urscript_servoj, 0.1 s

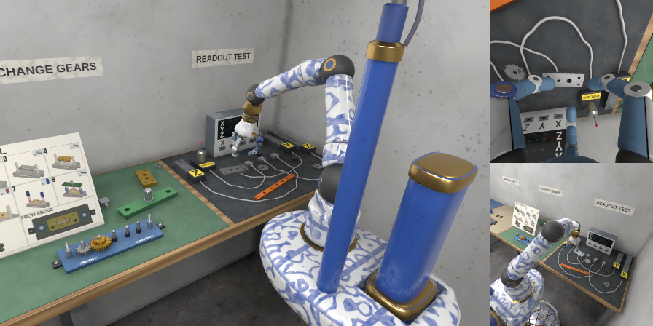R joints 46 40 49 97 -33 49 -41, 575 -79 121, 18 6 -98, 57 81 15, 55, tips 0 -36 137, 31 18 137, -31 18 137. Torso joints 583. Base. Camera -373 702 704, 68 -58 -45, -62 -78 7
servoj([0.8047, 0.6941, 0.8562, 1.6928, -0.5718, 0.8493, -0.7093])
rq_move(156)
set_thumb([0.000, -0.036, 0.137])
set_index([0.031, 0.018, 0.137])
set_middle([-0.031, 0.018, 0.137])
set_torso([0.583])
set_base([0.000, 0.000, 0.0000])

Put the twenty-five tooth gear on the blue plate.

servoj([0.8126, 0.7883, 0.8015, 1.5235, -0.5836, 0.9910, -0.8216])
set_index([0.031, 0.017, 0.137])
set_middle([-0.031, 0.017, 0.137])
set_base([0.000, 0.000, 0.0001])
